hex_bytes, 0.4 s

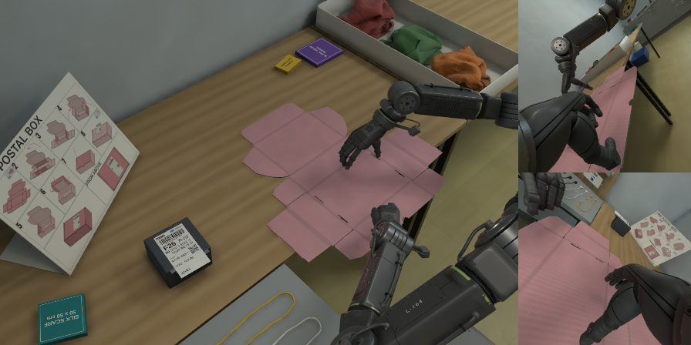R 289 1013 964, 0 100 0, -91 0 -41, 81, tips 13 -11 103, 18 89 104, 3 90 105, -11 90 102, -24 88 86. L 322 1030 751, 6 95 30, -17 31 -94, 25, tips 13 -14 90, 13 -65 91, 5 -37 63, -8 -33 56, -18 -33 50. Base. Camera 1076, 1 74 67, 100 -1 0

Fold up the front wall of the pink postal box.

836892A1880C8077020008008008008008008008008008008008008008008008007F87FF8038007F67FBB15800800800800800800800800800800800800800800800800800800
